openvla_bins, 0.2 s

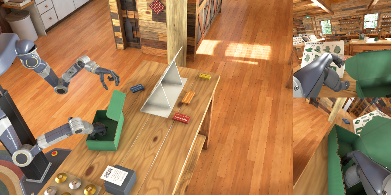R -278 230 1519, 9 75 66, 62 -56 55, 46, tips 17 17 125, 23 77 126, 6 78 125, -10 40 66, -22 39 60. L -211 -71 1558, 38 92 3, -90 37 22, 52, tips 15 -13 124, 24 -80 125, 6 -80 125, -10 -40 66, -21 -39 59. Base. Camera 1169, -9 -75 -66

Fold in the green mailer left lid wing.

128 128 128 128 128 128 119 128 128 128 128 128 128 128 128 129 128 128 128 128 128 128 159 142 143 105 130 163 139 128 128 128 128 128 128 128 128 128 128 128 128 128 128 129 128 128 128
